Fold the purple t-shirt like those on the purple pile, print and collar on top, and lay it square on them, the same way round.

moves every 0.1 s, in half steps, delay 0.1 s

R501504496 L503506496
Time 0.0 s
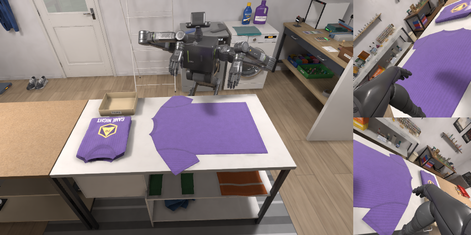C541 R500668568500600500460500408096t515488623i521606624m504606625r487607622l472604602e441632622 L587676539501600499538501592096t515512623i521394624m504394625r487393622l472396602e661671583

B499501505
B497504517
B494507533
R507500497 L507504497 B491510549
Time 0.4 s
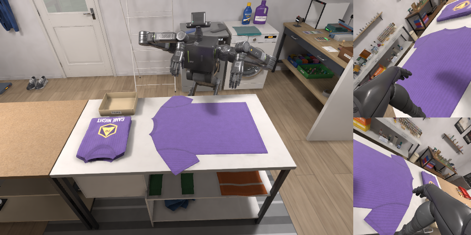C541 R506669566500600500465500406096t515488623i521606624m504606625r487607622l472604602e445632617 L594677542501600499534501594096t515512623i521394624m504394625r488393622l472396602e666671589

B489513560
B487515569
B487515572
B486515572
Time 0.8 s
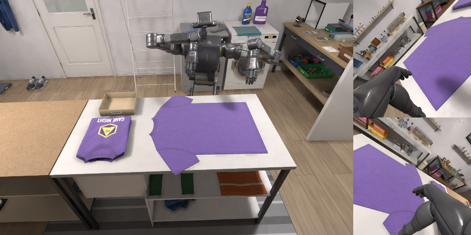C541 R534668563500600500483500401096t515488623i521606624m504606625r487607622l472604602e463632601 L625677555501600499516501599096t515512623i521394624m504394625r487393622l472396602e686671616

B488514564
B490512555
B494509540
B496505526
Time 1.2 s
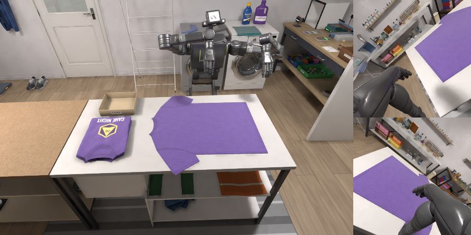C541 R559668567499600499500499400096t515488623i521606624m504606625r487607622l472604602e479633591 L650677574500600499499501600096t515512623i521394624m504394625r487393622l472396602e697672636

hold
hold
hold
hold
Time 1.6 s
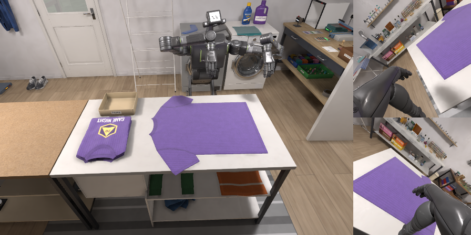C541 R558669564500600500501500400096t515488623i521606624m504606625r487607622l472604602e480634590 L649677573501600500498500600096t515512623i521394624m504394625r488393622l472396602e698673637

hold
hold
hold
hold
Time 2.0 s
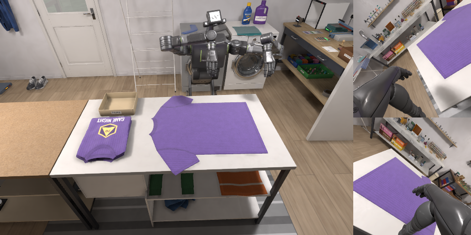C541 R559668565500600500501500400096t515488623i521606624m504606625r487607622l472604602e480634590 L650677574501600500498501600096t515512623i521394624m504394625r487393622l472396602e698672638

hold
hold
R488512498t500501500i500499500m500499500r500499500l500499500 L493510493t500499500i500501500m500501500r500501500l500501500
R476520498t500505501i500498501r500497500l500498501 L488518490t500495501i500502501r500503500l500502501
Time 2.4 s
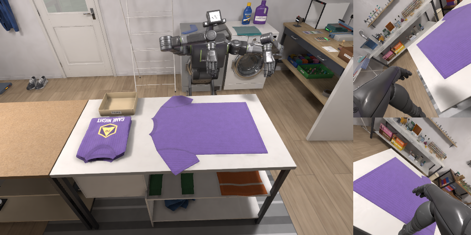C541 R559668565500600500501500400096t515488623i521606624m504606625r487607622l472604602e480634590 L650677574501600499498501600096t515512623i521394624m504394625r487393622l472396602e698672638

R467528500t500518504i500490503m500493501 L483522484t500482504i500510503m500507501r500503500
R467528502500498500500t500503501i500496501m500497500r500498500 L483522483t500497501i500504501m500503500r500502500
R465532502t500501500m500501500r500497500l500498501 L483526483t500499500m500499500r500503500l500502501
R461536503500498500500t500503500i500499500m500502500r500495500l500496502 L481528482t500497500i500501500m500499500r500505500l500504502
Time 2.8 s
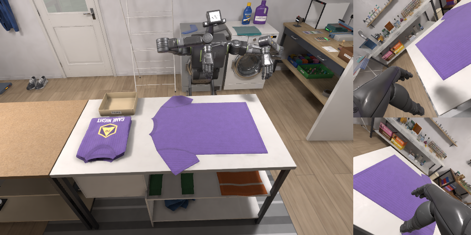C541 R553674566499600499502499400087t515497626i521597627m504602626r488603622l472602603e474637591 L647682571501600500498500600087t515503626i521402627m504398626r488397622l472398603e697674636

R457538504t500499499i500502498m500496499l500499501 L477530479t500501499i500498499m500504500l500501501
R453540503500498500500t500501499i500504498m500496499r500495500l500498501 L475534479t500499499i500496498m500504499r500505500l500502501
R453542503i500505498m500495500l500499500 L476534477i500495498m500504500l500503502
R450544505502496498500t500504500i500502498m500494501r500495500l500497502 L476536477t500496500i500498498m500505500r500505500
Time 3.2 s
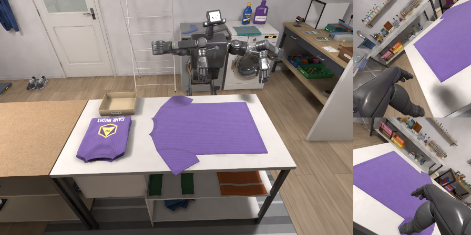C541 R544681567499600499503499400085t515498625i521595627m504600625r488597622l472599605e466642593 L643688568501600500498500600084t515502625i521405627m504401625r488403622l472401605e696676633

R448546504i500497498m500494500l500495502 L476538477i500503498m500505500r500504500l500505502
R446548504t500505500m500495500r500495500l501493503 L474538477t500495500m500505500r500505500l501503501
R446548504500498500500t500504500i500499499m500495500r500496500 L474538477t500496500i500501499m500505500r500504500
R446546504t500504500i500496500m500495500r500495500l500495502 L474538475t500496500i500504500m500505500r500505500l500504502
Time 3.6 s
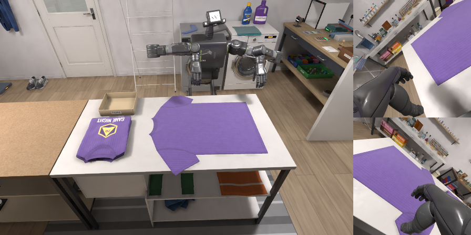C541 R532691569500600499505499400074t515503625i521592625m504592625r488591622l473592608e452651600 L637696564501600500498500600074t515497625i521408625m504407625r488409622l473405607e694681628

R444548506500498500500t500504500i500495500m500495500r500496500 L474540475t500496500i500505500m500505500r500504500l500506502
R446548506t500504500m500495500r500495500l500495501 L472540474502502500500t500496500m500505500r500505500l500508502
R446548506502496500500t500504500i500496500m500495500r500495500 L472540474t500496500i500504500m500505500r500505500
R446548504t500504500i500495500m500495500r500495500l500494500e446518569 L474540477t500496500i500505500m500505500r500505500l500505500
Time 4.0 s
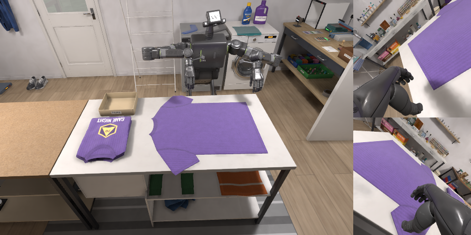C541 R521701571500600499506499400064t515508625i521587625m504586625r488585622l472587609e442659610 L632704560501600501499499600064t515492625i521413625m504414625r488415622l473414609e691685623

R446546504t500504500i500495500m500495500r500496500 L476540477t500496500i500505500m500505500r500504500
R450544505500498500500t500504500i500495500m500495500r500495500l500495500 L476538477t500496500i500505500m500505500r500505500l500504500
R452544505t500504500i500495500m500495500 L476538477t500496500i500505500m500505500l500503500
R455542504500498500500t500504500i500495500m500495500r500495500l500496500 L478534477500500502500t500496500i500505500m500505500r500505500l500505500
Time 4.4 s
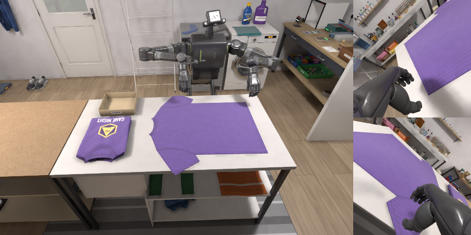C541 R511709572499600500508500400054t515512625i521581625m504580625r488580622l472581609e436662619 L628711557501600501499499600054t515488625i521419625m504419625r488420622l473418609e688688620

R455540502t500504500i500495500m500496500 L479532480t500496500i500505500m500505500l500503500
R459538502500498498500t500504500i500495500m500496500r500496500l500496500 L481530482t500496500i500505500m500505500r500504500l500504500
R463534503t500504500l500498500 L483530483t500496500
R465530502500498500500t500505500i500497500m500497500r500497500l500497500 L485528483t500496500i500503500m500503500r500503500l500503500
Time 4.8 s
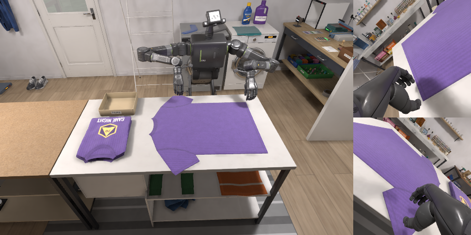C541 R502716574500600500509500400043t515517625i521575625m504575625r488575622l472577609e431667629 L623717553501600500499500600043t515483625i521425625m504425625r488425622l473423609e685692617

R469528500t500503500m500499500 L487524483m500501500
R476524499t500510498i500494499m500496499 L490520488t500490498i500506499m500503499
R486514499t500502500i500499500m500499500 L494514491t500498500i500501500m500501500
hold
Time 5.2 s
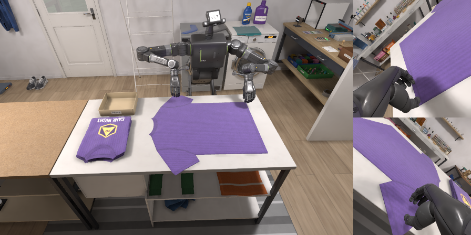C541 R497721575500600499510499400032t515524624i521570625m504572625r488573622l472575609e428669637 L621721551500600500499500600032t515476624i521430625m504428625r488427622l473425609e683695615

Rt500497501
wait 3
R501504496
R501506494 L501504494
L501504492
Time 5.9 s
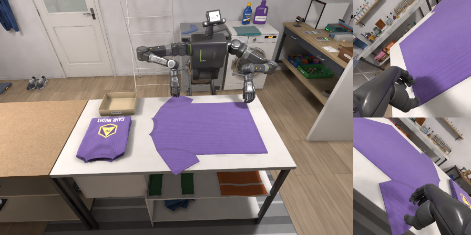C541 R496721575500600499510499400035t515522625i521572625m504572625r488573622l472575609e428669638 L621721551501600500499500600035t515478625i521428625m504428625r488427622l473425609e683695615

hold
hold
hold
R501506496 L499508496
R501512496 L499514496
